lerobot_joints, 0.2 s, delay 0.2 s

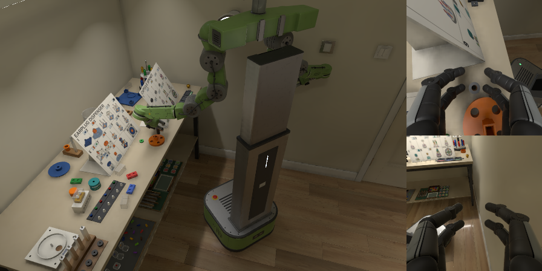R joints 88 7 59 9 102 -142 22, 264 -547 160, 67 51 -54, 60 -80 0, 40, tips 18 -28 147, 18 28 146, -18 28 146, -18 -28 147. L joints 51 -8 44 47 72 -114 22, 422 392 51, 35 -47 -81, -80 -60 0, 34, tips 18 25 147, 18 -25 147, -18 -25 147, -18 25 147. Torso joints 820. Base. Camera -945 844 1150, 67 -38 -64, -51 -86 -1
{"right_j1.pos": 88.3, "right_j2.pos": 7.5, "right_j3.pos": 59.4, "right_j4.pos": 8.6, "right_j5.pos": 102.2, "right_j6.pos": -141.7, "right_j7.pos": 22.1, "right_grip.pos": 32, "right_thumb_x.pos": 18.4, "right_thumb_y.pos": -28.1, "right_thumb_z.pos": 146.6, "right_index_x.pos": 18.4, "right_index_y.pos": 28.1, "right_index_z.pos": 146.5, "right_middle_x.pos": -18.4, "right_middle_y.pos": 28.1, "right_middle_z.pos": 146.2, "right_ring_x.pos": -18.4, "right_ring_y.pos": -28.0, "right_ring_z.pos": 146.6, "left_j1.pos": 51.0, "left_j2.pos": -8.2, "left_j3.pos": 44.3, "left_j4.pos": 47.3, "left_j5.pos": 72.2, "left_j6.pos": -113.9, "left_j7.pos": 22.2, "left_grip.pos": 27, "left_thumb_x.pos": 18.4, "left_thumb_y.pos": 25.4, "left_thumb_z.pos": 147.1, "left_index_x.pos": 18.4, "left_index_y.pos": -25.0, "left_index_z.pos": 146.6, "left_middle_x.pos": -18.4, "left_middle_y.pos": -25.1, "left_middle_z.pos": 146.7, "left_ring_x.pos": -18.4, "left_ring_y.pos": 25.1, "left_ring_z.pos": 146.7, "t1.pos": 820.4, "forward.pos": 0.0, "left.pos": 0.0, "turn_left.pos": 0.0}

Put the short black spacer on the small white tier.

{"right_j1.pos": 88.3, "right_j2.pos": 7.5, "right_j3.pos": 59.4, "right_j4.pos": 8.6, "right_j5.pos": 102.2, "right_j6.pos": -141.7, "right_j7.pos": 22.1, "right_grip.pos": 32, "right_thumb_x.pos": 18.4, "right_thumb_y.pos": -27.5, "right_thumb_z.pos": 146.9, "right_index_x.pos": 18.4, "right_index_y.pos": 28.6, "right_index_z.pos": 146.4, "right_middle_x.pos": -18.4, "right_middle_y.pos": 28.4, "right_middle_z.pos": 146.2, "right_ring_x.pos": -18.4, "right_ring_y.pos": -28.0, "right_ring_z.pos": 146.0, "left_j1.pos": 51.0, "left_j2.pos": -8.4, "left_j3.pos": 44.4, "left_j4.pos": 47.5, "left_j5.pos": 72.2, "left_j6.pos": -113.8, "left_j7.pos": 22.2, "left_grip.pos": 20, "left_thumb_x.pos": 18.4, "left_thumb_y.pos": 19.4, "left_thumb_z.pos": 147.1, "left_index_x.pos": 18.4, "left_index_y.pos": -20.0, "left_index_z.pos": 146.6, "left_middle_x.pos": -18.4, "left_middle_y.pos": -20.1, "left_middle_z.pos": 146.7, "left_ring_x.pos": -18.4, "left_ring_y.pos": 20.1, "left_ring_z.pos": 146.7, "t1.pos": 820.4, "forward.pos": 0.1, "left.pos": 0.0, "turn_left.pos": 0.0}
